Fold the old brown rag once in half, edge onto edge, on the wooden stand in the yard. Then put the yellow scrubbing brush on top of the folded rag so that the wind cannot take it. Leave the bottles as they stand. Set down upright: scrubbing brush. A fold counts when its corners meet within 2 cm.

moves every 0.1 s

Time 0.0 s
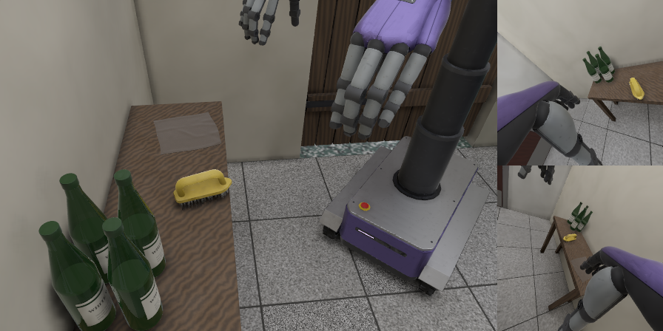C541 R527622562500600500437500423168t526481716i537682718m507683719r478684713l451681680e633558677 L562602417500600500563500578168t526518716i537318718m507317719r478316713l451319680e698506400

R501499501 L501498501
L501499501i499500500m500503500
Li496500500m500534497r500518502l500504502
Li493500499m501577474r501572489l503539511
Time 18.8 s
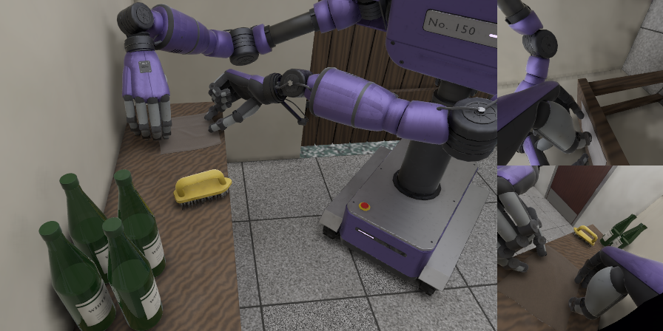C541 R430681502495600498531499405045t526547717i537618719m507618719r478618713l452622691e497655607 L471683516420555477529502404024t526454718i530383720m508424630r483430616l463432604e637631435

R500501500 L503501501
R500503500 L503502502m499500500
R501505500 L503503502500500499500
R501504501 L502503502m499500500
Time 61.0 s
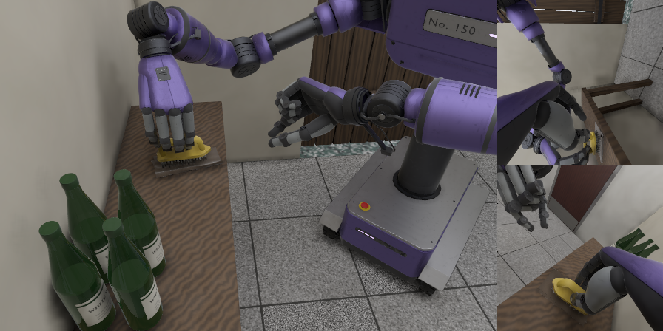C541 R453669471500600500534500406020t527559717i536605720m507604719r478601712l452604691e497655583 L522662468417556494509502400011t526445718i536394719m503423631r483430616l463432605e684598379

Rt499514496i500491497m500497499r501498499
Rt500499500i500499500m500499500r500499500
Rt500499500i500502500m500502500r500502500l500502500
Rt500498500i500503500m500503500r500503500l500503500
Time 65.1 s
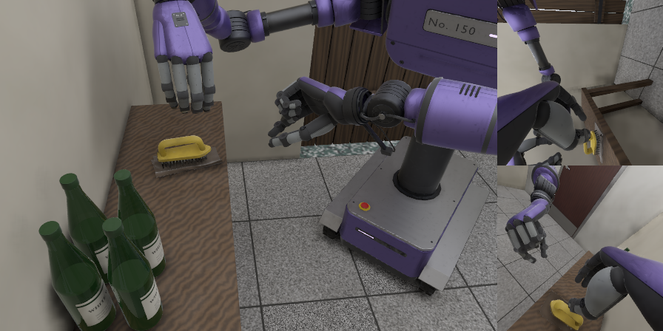C541 R468635473500600500534500406050t526544718i536620720m507620719r478621713l452624691e490632589 L522662468417556494509502400011t526445718i536394719m503423631r483430616l463432605e684598379

done
